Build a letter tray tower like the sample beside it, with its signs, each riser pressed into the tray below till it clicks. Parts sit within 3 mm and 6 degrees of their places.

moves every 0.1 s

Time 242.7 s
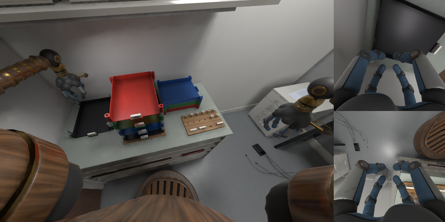C554 R651639319509599490410512543038t500471679i528500679m500529679r471500679e675566226 L341648390492600495597507478038t500529678i529500679m500471679r472500679e340565290 E505554

hold
hold
hold
hold
B498494505
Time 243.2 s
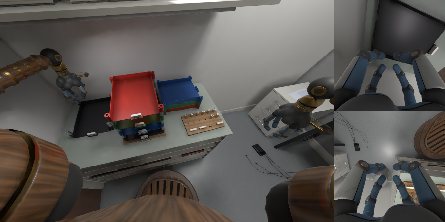C554 R651639319509599490410512543038t500471679i528500679m500529679r471500679e675566226 L342648390493600494598506479038t500529678i529500679m500471679r472500679e340565290 E505554

B496484515
B494471525
B491461533
B489452541
B488445547
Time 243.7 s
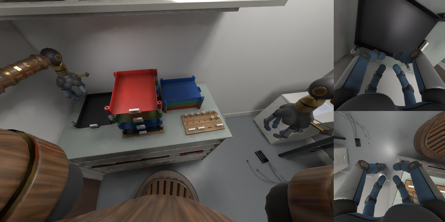C554 R652638319509599490410512543038t500471679i528500679m500529679r471500679e676566225 L343648389493600494598505479038t500529678i529500679m500471679r472500679e341565290 E505554

B488440551
B488439553
B488439553
B488441551
B489446548
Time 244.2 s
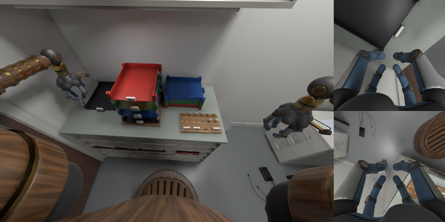C554 R651639319509599490410512543038t500471679i528500679m500529679r471500679e675566226 L342648390493600494598505479038t500529678i529500679m500471679r472500679e340565291 E505554

B490453542
B491461534
B493471525
B496483515
hold
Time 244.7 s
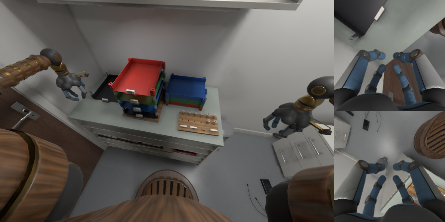C553 R650639319508599490410512543038t500471679i528500679m500529679r471500679e674566227 L341647390493600494598506479038t500529678i529500679m500471679r472500679e339566291 E505554

hold
hold
hold
hold
hold
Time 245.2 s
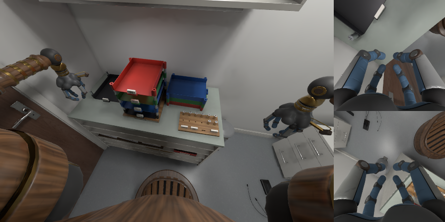C554 R651638319509599490410512543038t500471679i528500679m500529679r471500679e676566225 L342648390493600494598505479038t500529678i529500679m500471679r472500679e340565290 E505554

hold
hold
hold
hold
R497500505500499501500 L508494492501497500500
